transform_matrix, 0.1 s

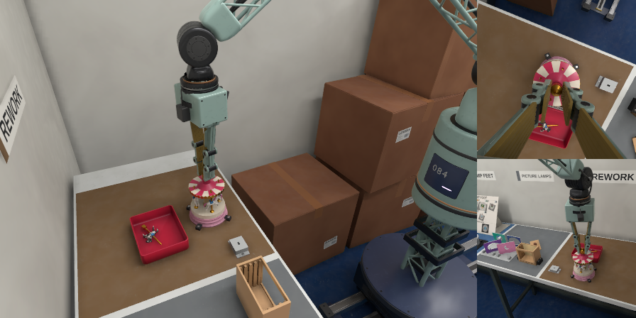R 916 -197 167, 0 0 -100, -22 98 0, 21. Camera 1135 501 668, -35 -76 -54, -91 42 0
matrix: -0.976 -0.218 -0.004 0.916 -0.218 0.976 -0.002 -0.197 0.005 -0.001 -1.000 0.167; gripper: 0.021

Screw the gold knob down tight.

matrix: -0.992 0.128 -0.005 0.917 0.128 0.992 -0.001 -0.197 0.005 -0.001 -1.000 0.167; gripper: 0.010
